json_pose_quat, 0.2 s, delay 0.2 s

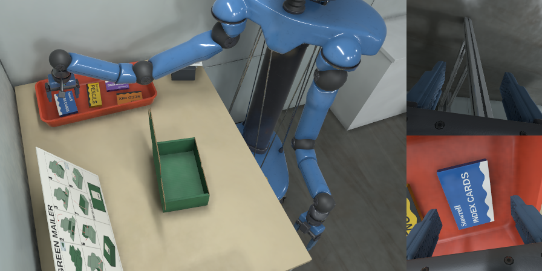R 522 -713 858, 0 -22 -98, 77 -62 13, 94. L 471 397 586, 34 0 -94, 47 87 17, 75. Base. Camera 1195 187 1996, -56 -22 -80, -47 88 8
{"right": {"position": [0.522, -0.713, 0.858], "rotation": [0.097, 0.898, 0.426, -0.049], "gripper": 0.094}, "left": {"position": [0.471, 0.397, 0.586], "rotation": [0.167, 0.254, 0.952, 0.044], "gripper": 0.075}, "base": [0.000, 0.000, 0.000]}

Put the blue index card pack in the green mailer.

{"right": {"position": [0.512, -0.726, 0.817], "rotation": [0.035, 0.898, 0.432, -0.076]}}
